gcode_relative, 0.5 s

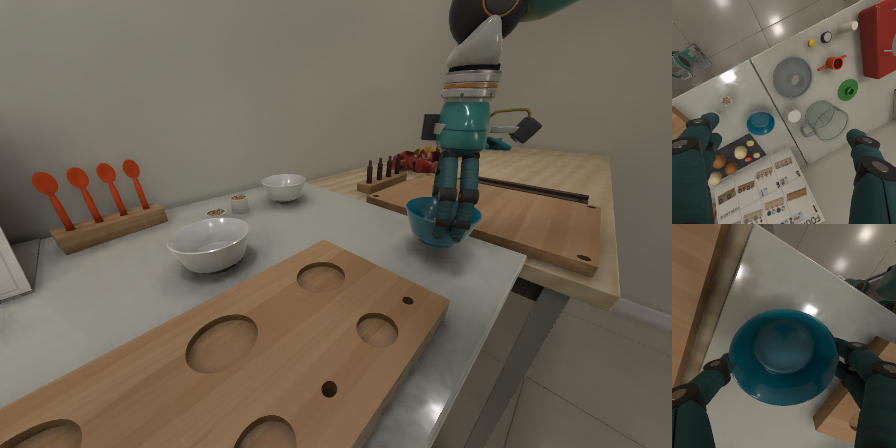R 281 -412 71, 0 0 -100, -50 87 0, 92, tips 0 -56 146, 12 53 147, -12 52 147. L 267 496 350, 21 16 -97, 48 85 24, 126, tips 0 75 145, 12 -74 147, -12 -74 147. Base. Head -47 26. Camera 171 -67 214, 61 -65 -45, -73 -69 0

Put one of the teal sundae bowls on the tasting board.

T1 G91 G1 X-0.1 Y0.2 Z13.2 A0.0 B0.0 C0.0 S76.4
T1 M100 (thumb) 0.0 1.2 -0.9
T1 M100 (index) 0.0 -1.1 0.0
T1 M100 (middle) 0.0 -1.3 -0.3
